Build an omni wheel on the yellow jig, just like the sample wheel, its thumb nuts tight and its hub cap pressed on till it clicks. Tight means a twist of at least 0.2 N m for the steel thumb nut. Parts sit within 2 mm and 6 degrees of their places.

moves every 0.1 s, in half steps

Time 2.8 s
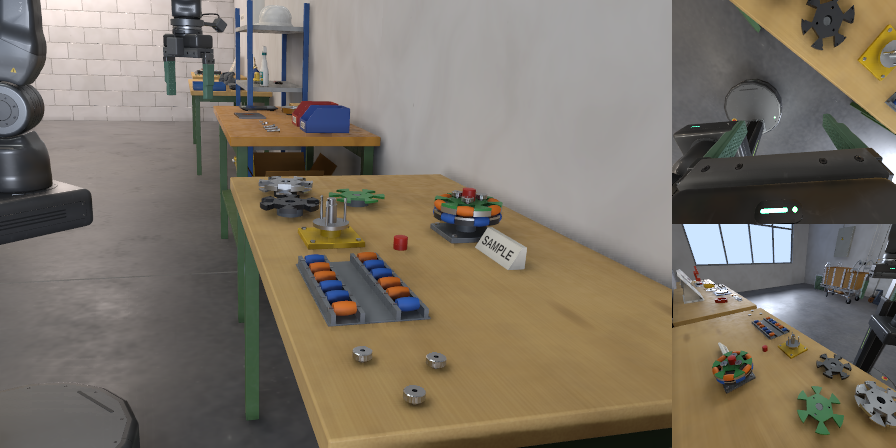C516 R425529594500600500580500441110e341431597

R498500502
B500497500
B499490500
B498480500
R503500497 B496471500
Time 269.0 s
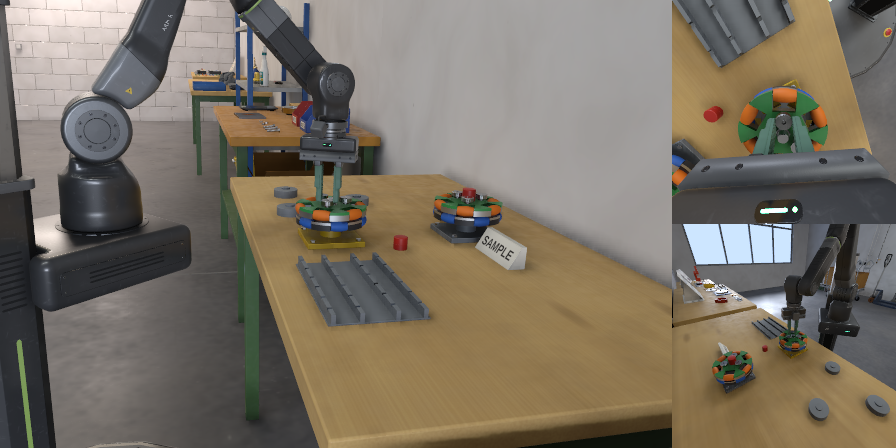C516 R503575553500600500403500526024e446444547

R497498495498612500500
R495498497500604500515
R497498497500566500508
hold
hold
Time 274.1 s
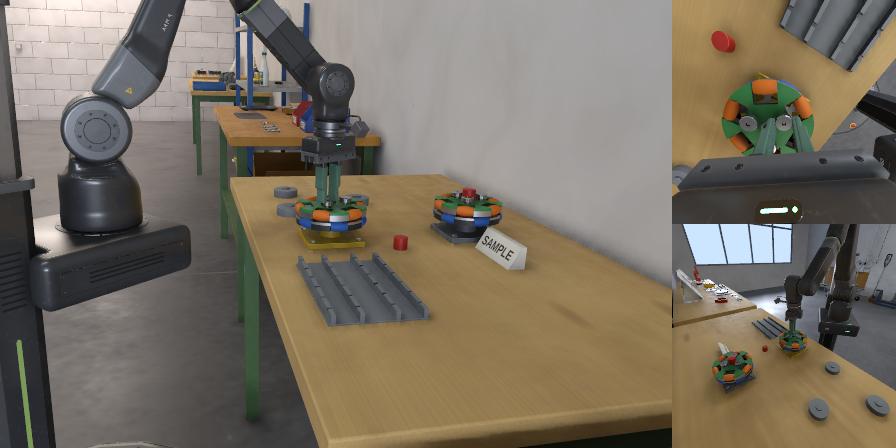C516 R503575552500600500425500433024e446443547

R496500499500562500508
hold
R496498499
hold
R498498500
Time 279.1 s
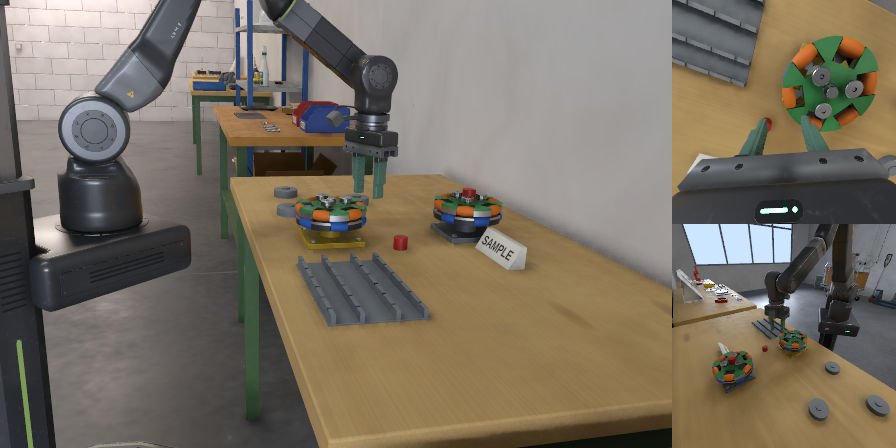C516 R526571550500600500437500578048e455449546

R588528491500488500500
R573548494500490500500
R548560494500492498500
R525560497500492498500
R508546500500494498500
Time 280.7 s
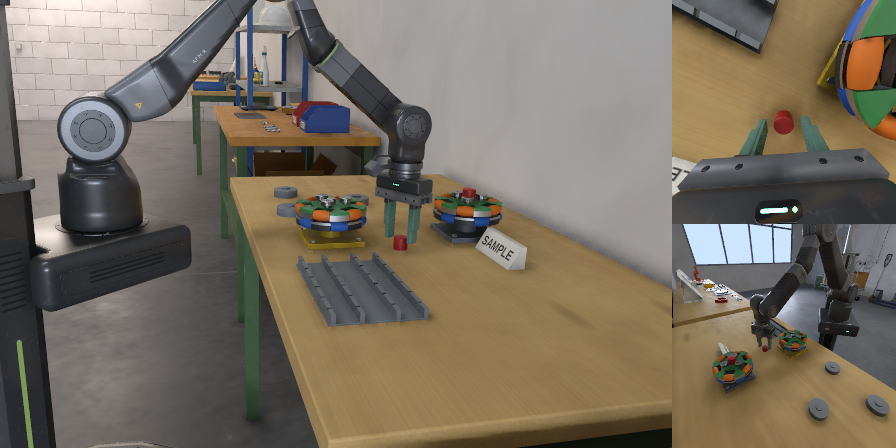C516 R541593548500600500430500571048e477468548

hold
hold
R498498500500498500471
hold
hold
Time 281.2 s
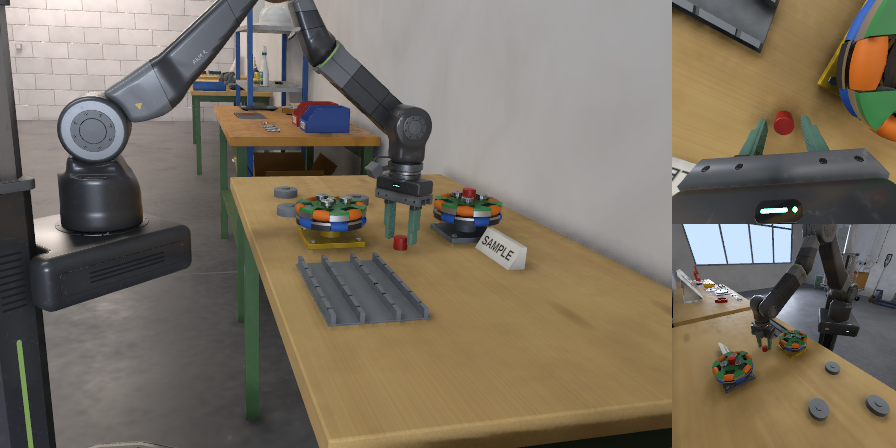C516 R541594548500600500429500571048e477468548

hold
hold
hold
hold
hold
R498492500
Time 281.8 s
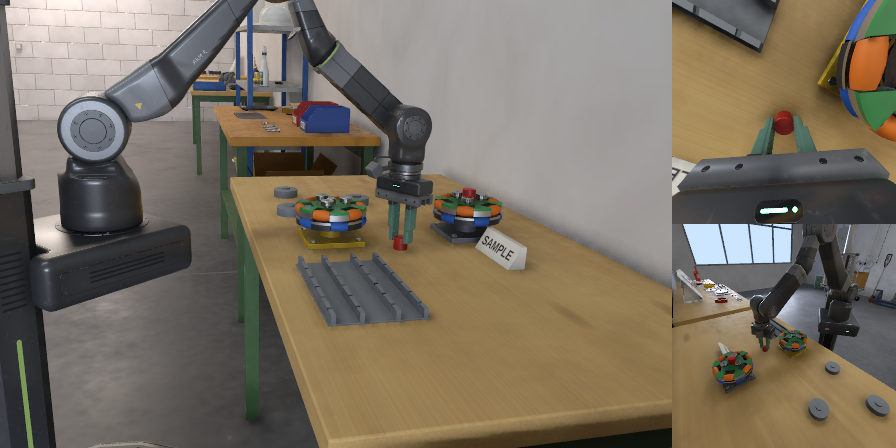C516 R541594548500600500429500571027e477468548

R498482500
R496466499
R494450501
R478430505
R459416511
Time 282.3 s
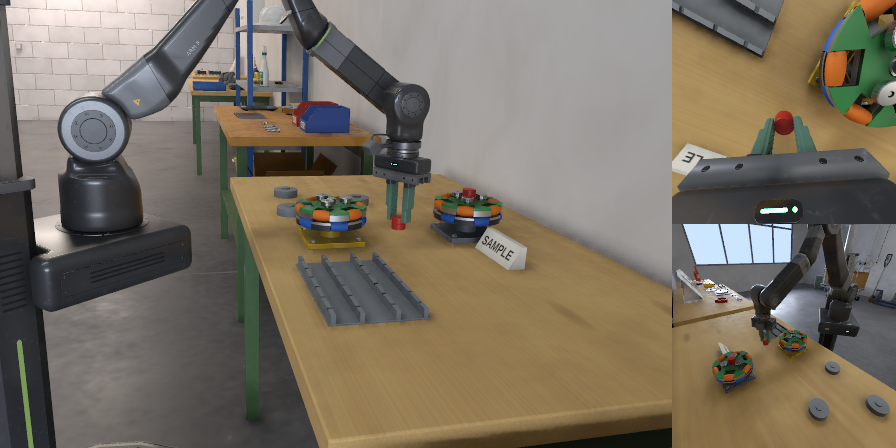C516 R538581549500600500429500571027e471461547

R433420518
R415434524
R404450528
R402466527
R410482525
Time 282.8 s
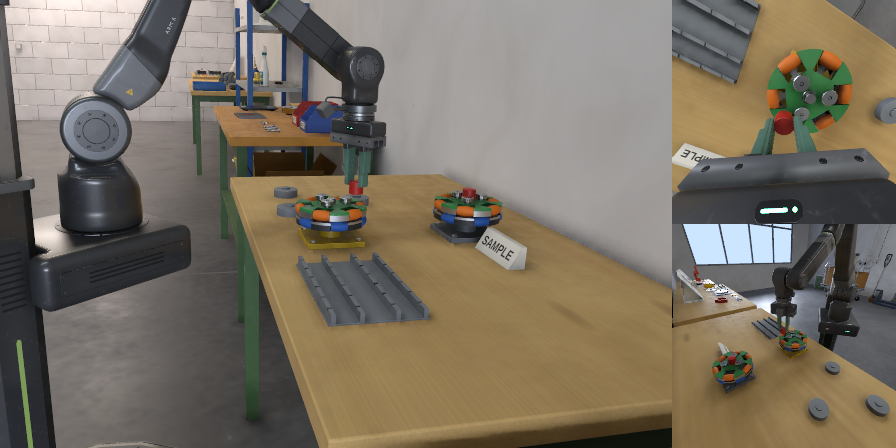C516 R515567556500600500429500571027e449445547

R421496522
R445510517
R467516509
R487512503
hold
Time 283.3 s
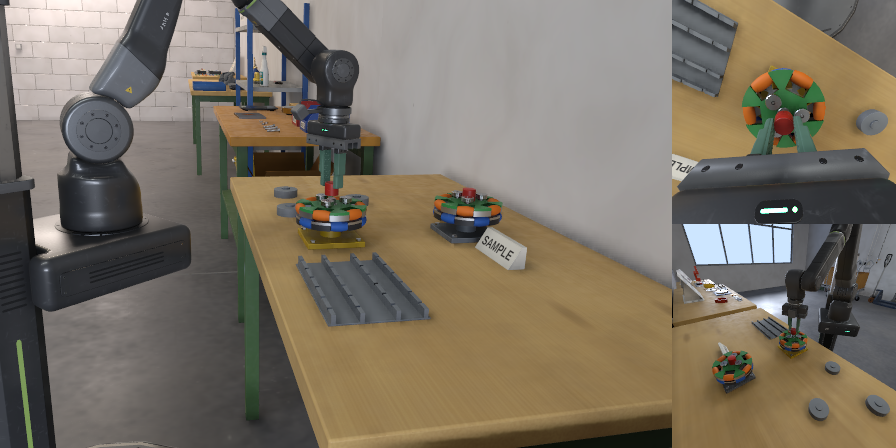C516 R505569559500600500429500571027e443442548

hold
R498498500
R498500500
R498506500
R498512500
R498514500
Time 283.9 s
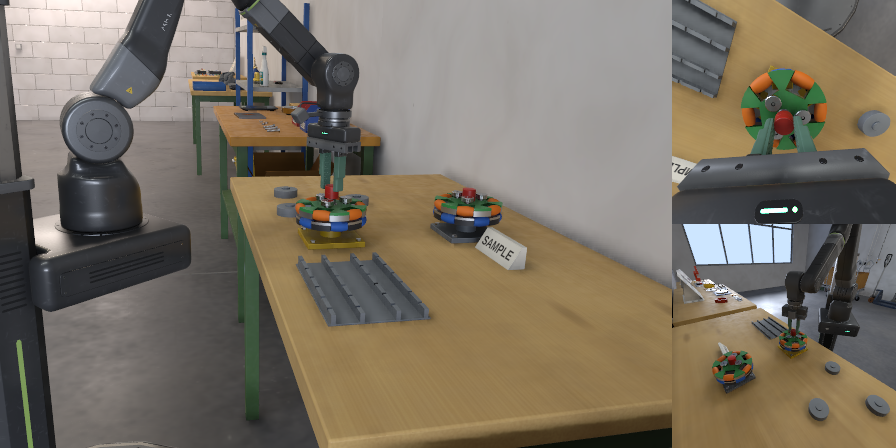C516 R505571559500600500429500571027e444443549

R498514500
R498514498
R498512498
R498510500
R498510500
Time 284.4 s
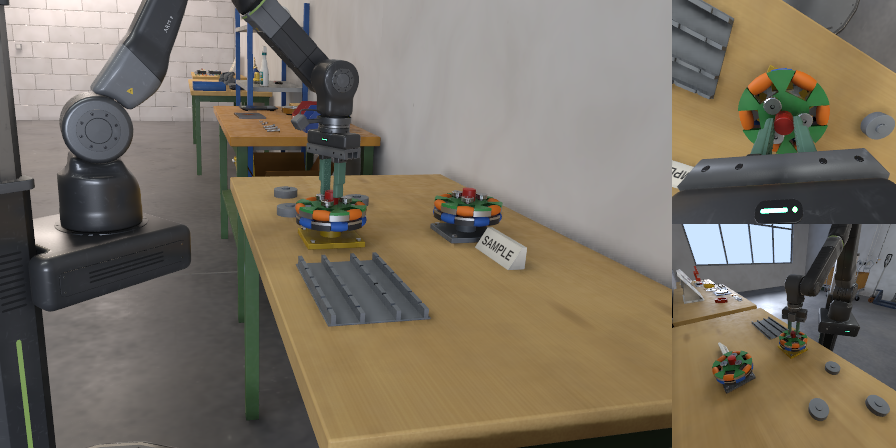C516 R505574559500600500429500571027e446444550

hold
R498510498
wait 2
R498504498
R498498498
R498496498
hold
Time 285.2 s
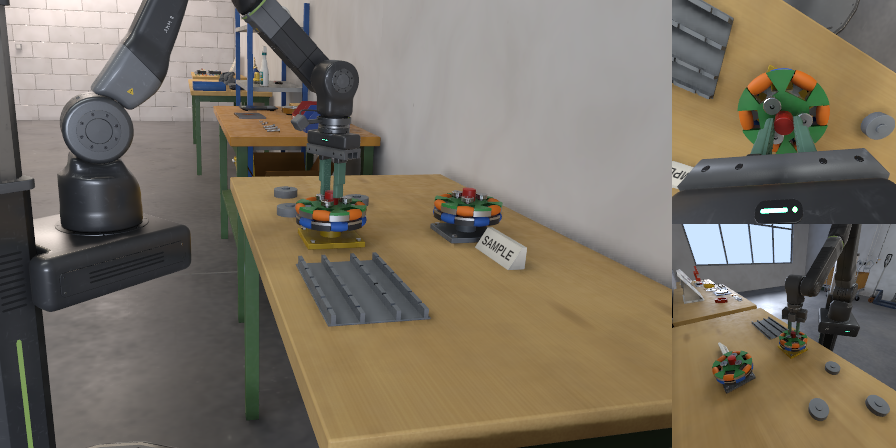C516 R505574559500600500429500571027e446444550

hold
R498498498
R498500498500500500515
hold
hold
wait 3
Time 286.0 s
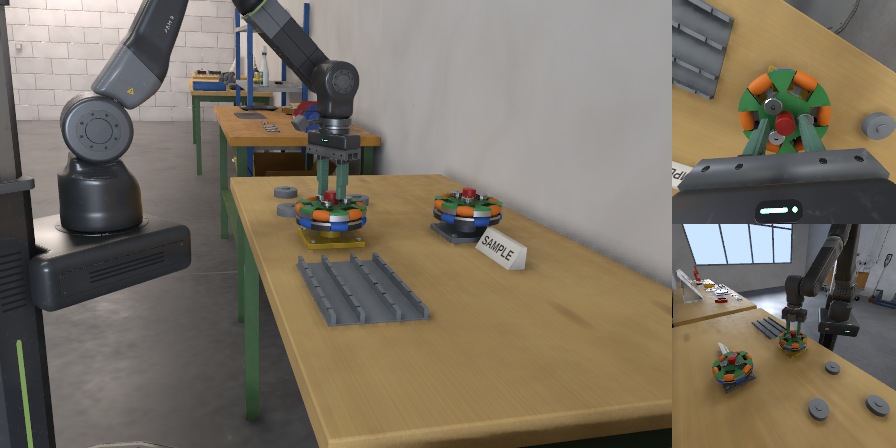C516 R505574559500600500429500571042e446444550

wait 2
R498492500
R498482500500500500538
R498470500
R498458500
R496442499
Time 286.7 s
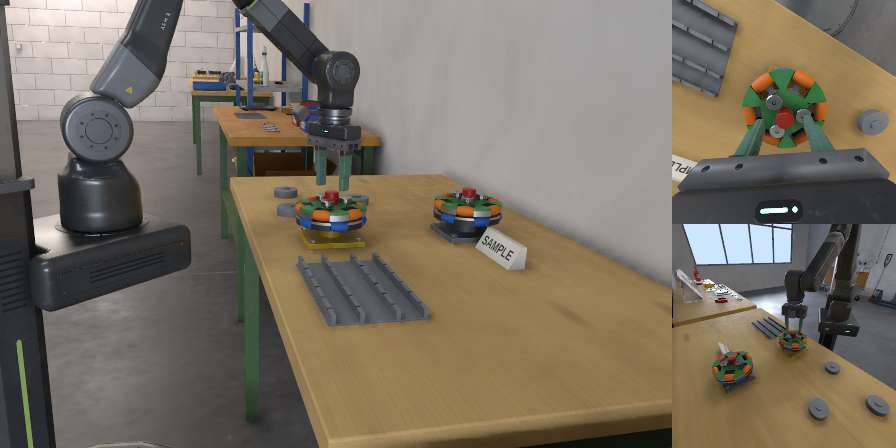C516 R505568559500600500429500571067e442442548

R496428501
R498418502
R498418500
R498428500
R498442500
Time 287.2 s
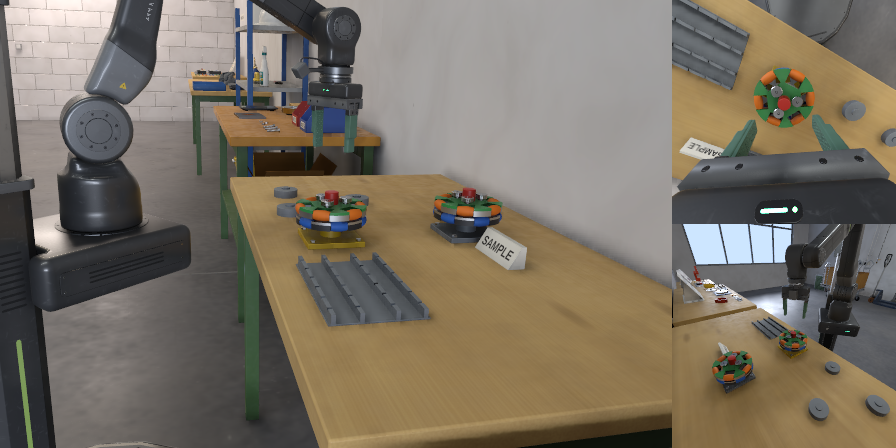C516 R505548559500600500429500571080e431436542

R498458500
R498474500
R500486500
hold
hold
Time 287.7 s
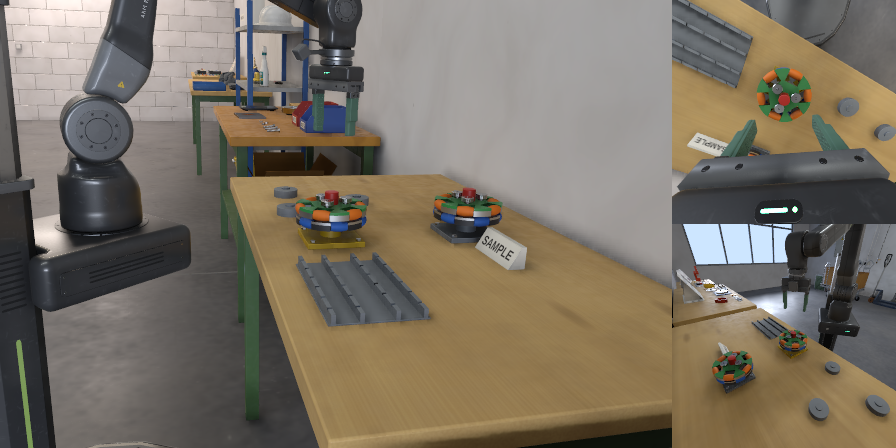C516 R505541559500600500429500571080e428435541

hold
hold
hold
hold
hold
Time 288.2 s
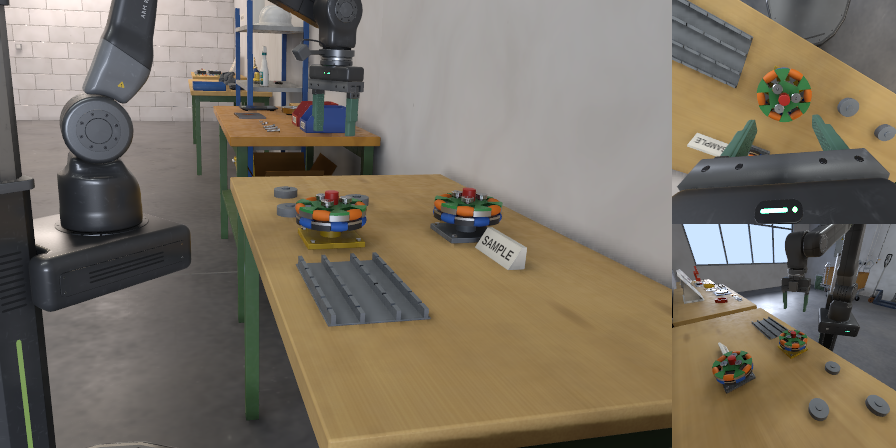C516 R505541559500600500429500571080e428435541

hold
hold
hold
hold
hold
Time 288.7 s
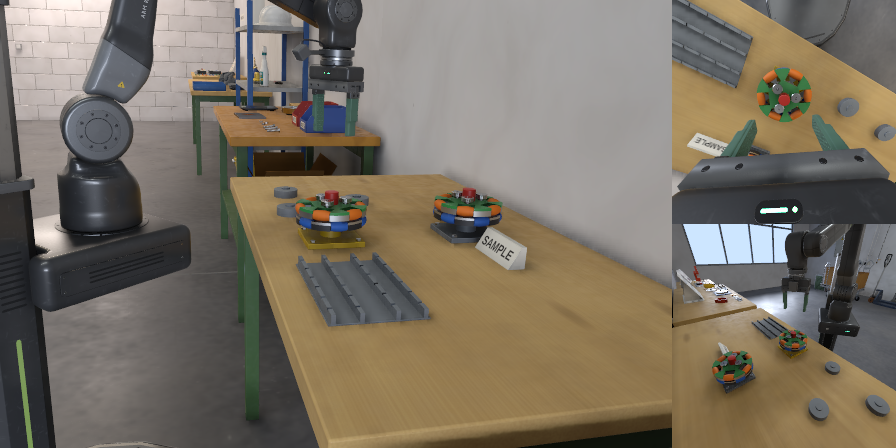C516 R505541559500600500429500571080e428435541

done
